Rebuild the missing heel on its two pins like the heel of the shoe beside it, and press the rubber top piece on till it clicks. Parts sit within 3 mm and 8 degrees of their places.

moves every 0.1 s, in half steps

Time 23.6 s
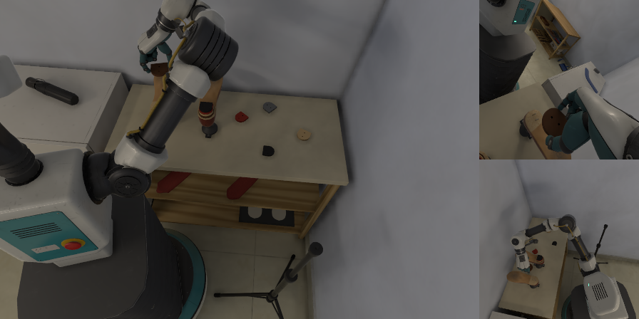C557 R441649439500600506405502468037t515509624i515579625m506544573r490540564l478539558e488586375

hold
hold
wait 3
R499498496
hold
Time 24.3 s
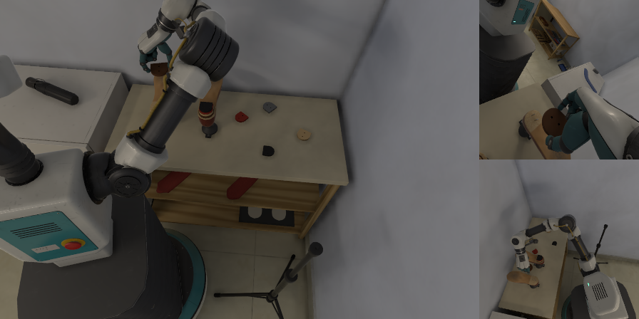C557 R440649439499600506405501468037t515509624i515579625m506544573r490540564l478539558e488587375

hold
hold
R497502499
R497516499e502520506
R497536499499500498500e505540507
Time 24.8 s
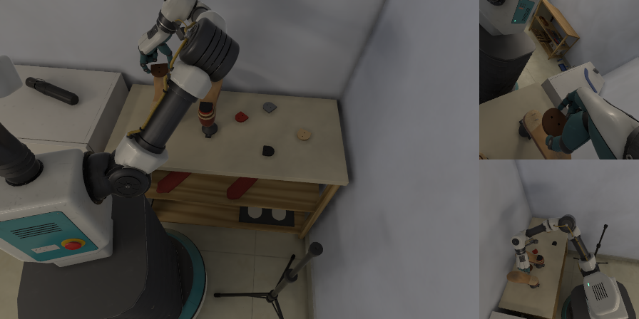C557 R440651439499600506405501468037t515509624i515579625m506544573r490540564l478539558e488588375

R497550499e507554508
R498548501e511556507
R497542499e512554504
R498538494e511554502
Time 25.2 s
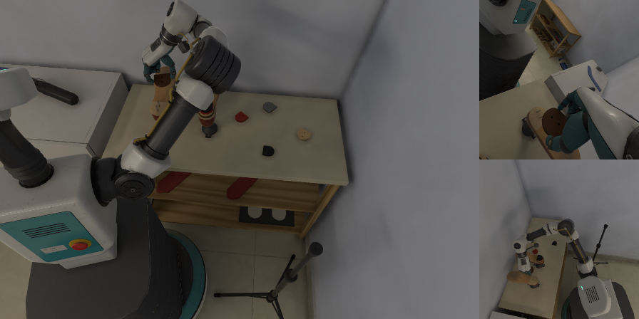C557 R440662440500600506405502468037t515509624i515579625m506544573r490540564l478539558e490599376

R498530494e513552500
R500514494e509544497
hold
R498492494
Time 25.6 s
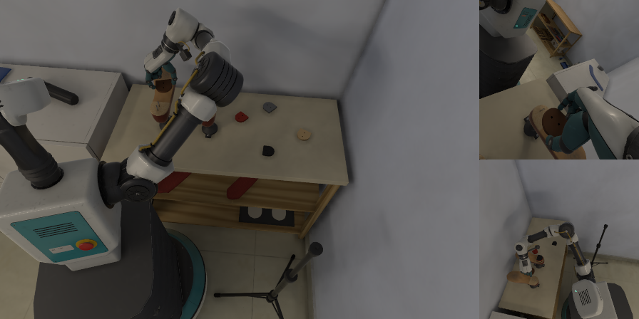C557 R441667439500600506405502468037t515509624i515579625m506544573r490540564l478539558e491607376

hold
hold
hold
R489514506498506501500
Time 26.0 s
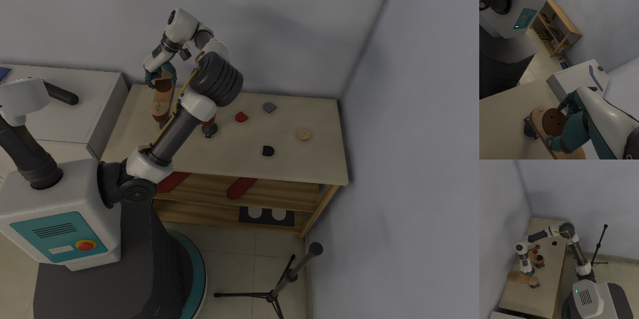C557 R440666439500600506405502468037t515509624i515579625m506544573r490540564l478539558e491606375

R479526512496514501500
R470540517494522502500
R466546518494526502500
R470542517496522501500
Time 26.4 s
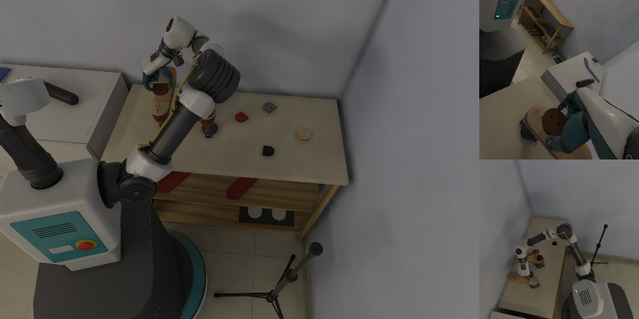C557 R435674443499600502402500482037t515509624i515579625m506544573r490540564l478539558e489607380

R477530512498518501500
R485518505498512501500
R490508501498506501500
R496502499
